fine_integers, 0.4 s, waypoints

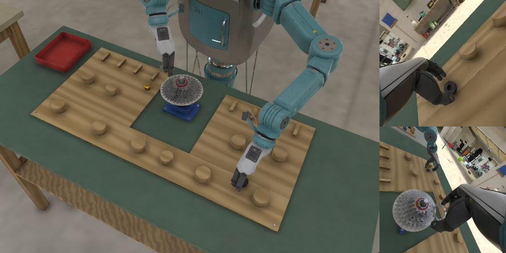R 520 95 190, 2 1 -100, 64 77 3, 33, tips 15 13 124, 15 79 125, 6 44 71. L 632 483 35, 0 0 -100, -100 -8 0, 51, tips 15 -14 124, 24 -80 126, 6 -80 125. Base. Camera 1160 662 960, -50 -36 -79, -61 79 2
52007,9494,19025,10666,29350,317,3321,1483,1326,12428,1485,7933,12520,635,4361,7088,63247,48320,3526,23113,-21263,0,5126,1525,-1382,12436,2387,-7999,12555,632,-8017,12532,0,0,0

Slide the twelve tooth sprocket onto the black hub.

50143,13965,16182,9488,29774,331,2960,1508,1506,12412,1507,7707,12507,633,4360,7076,63238,48314,3540,23111,-21265,12,5086,1532,-1355,12437,2386,-8015,12553,636,-7956,12530,-3,17,0
